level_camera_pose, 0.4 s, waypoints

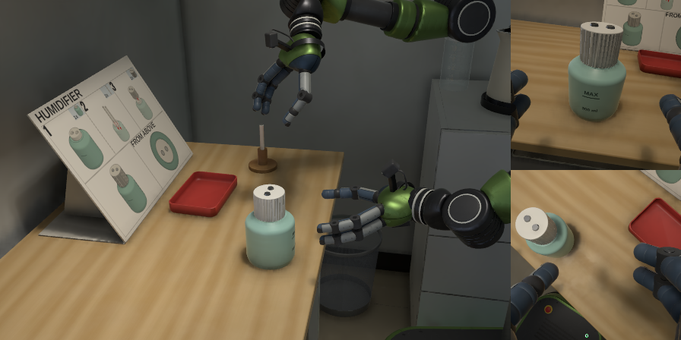R 25 351 955, -45 85 -29, -55 -1 83, 66, tips 0 -42 145, 12 41 147, -12 41 147. L 111 485 801, -97 20 15, 15 0 99, 117, tips 0 67 146, 12 -67 147, -12 -67 147. Base. Camera 589, -2 44 90, 100 4 0
R506588489455585471445499583066t500500500i500500500m500500500 L528621450403520515515500599117t500500500i500500500m500500500 B500500500

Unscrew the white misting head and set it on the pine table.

R505591481459591491464493593066 L515630453401512510510500600108t500493502i500506501m500506501
